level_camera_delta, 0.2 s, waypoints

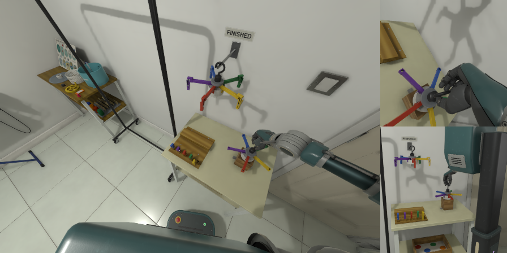R 330 571 309, 0 100 -2, 3 2 100, 18, tips 15 31 124, 21 64 125, 5 64 125, -12 66 121, -27 62 109. Base. Camera 787, 0 80 60, 100 0 0

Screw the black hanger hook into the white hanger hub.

R501500503501550499499t501500500i500500500m500500499r500500500l500501500 B500500500
